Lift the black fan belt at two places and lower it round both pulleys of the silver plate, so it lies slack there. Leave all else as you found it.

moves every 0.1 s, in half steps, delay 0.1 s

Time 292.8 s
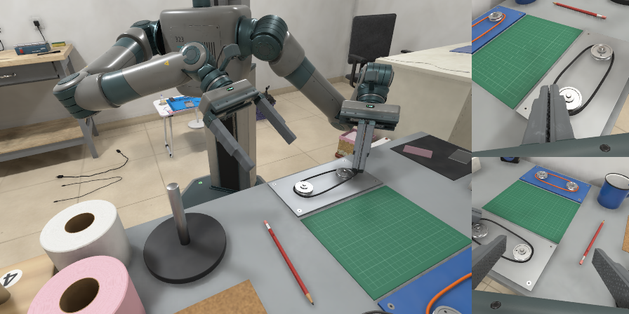C532 R514570362558559444430500428128e393550413 L566591372466557426409500542002e597607487

hold
L499498502499500502500
hold
hold
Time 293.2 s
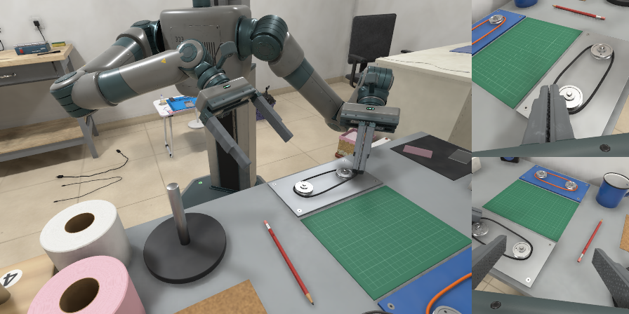C532 R513570363558559444431500428128e392550413 L566592372465556425409500543002e597608488

L499498502500500500516
hold
hold
hold
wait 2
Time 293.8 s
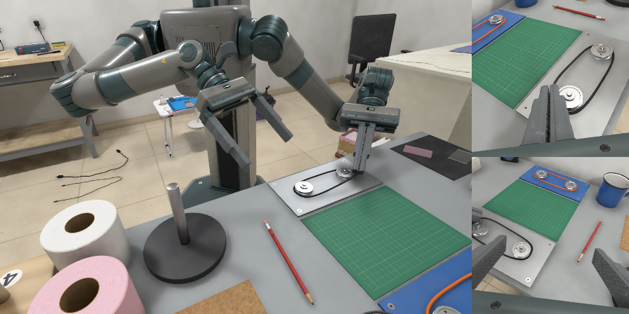C532 R513570362558559444431500428128e392550413 L566592372465556425409500542012e597608488

L498496503500500500506
L498486503
L495474504500500500540
L496446505503500500540
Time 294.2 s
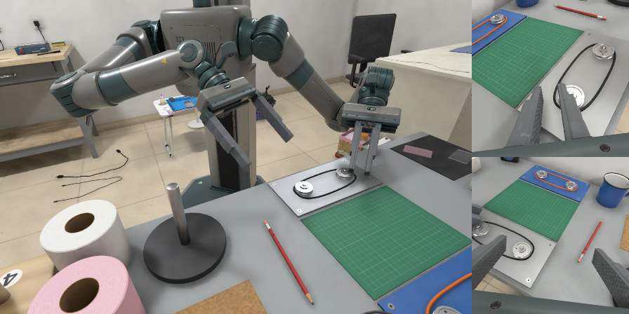C532 R514570362558559444431500428128e392550413 L568592372466557425409501541034e598607487

L483422512507502500540
L493394520512500497540
R496498502 L521390526516496495540
R506500502 L544402538518494493527
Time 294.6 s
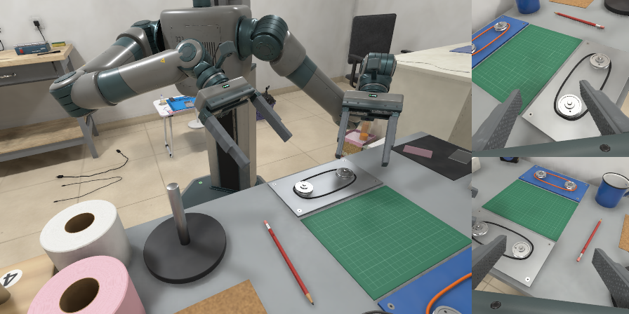C532 R512569363558559444430500428128e392550414 L566580373467560427409500541111e607597479

L552420547516494495500
L546444545514496495500
L534464538510496497500e522462501
L520482523507498498500
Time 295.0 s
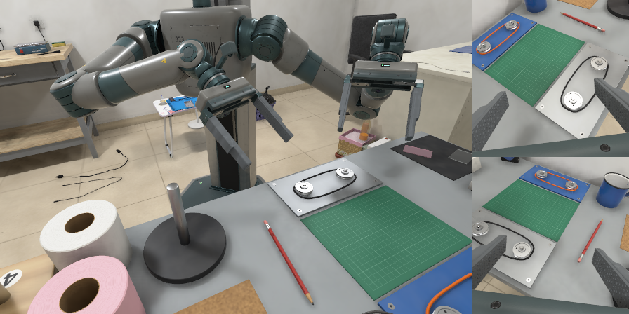C532 R513570363558559444431500428128e392550413 L574568380471567431408499539128e614588476

hold
hold
R500498503
hold
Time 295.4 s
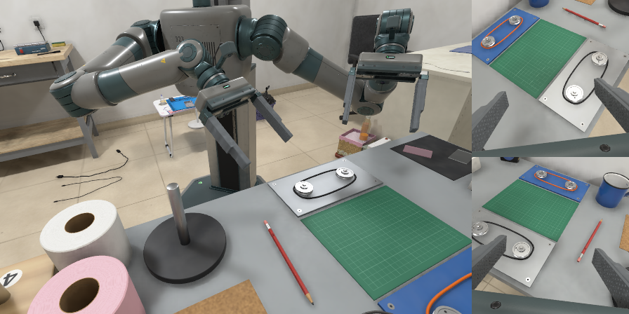C532 R513570362558559444431500428128e392550413 L576567381472568433408499538128e615586477

hold
hold
hold
hold
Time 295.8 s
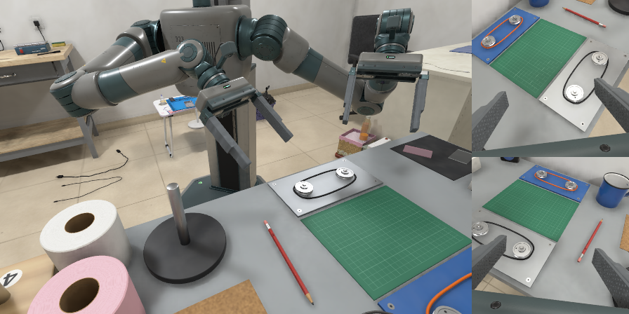C532 R513570363558559444431500428128e392550413 L576567381472568433408499538128e615586477

hold
hold
hold
hold
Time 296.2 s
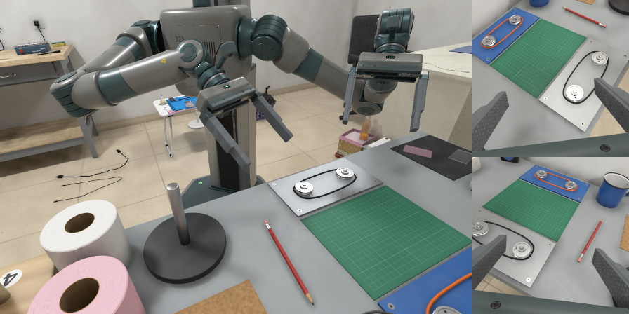C532 R513570363558559444431500428128e392550413 L576567381472568433408499538128e615586477

done
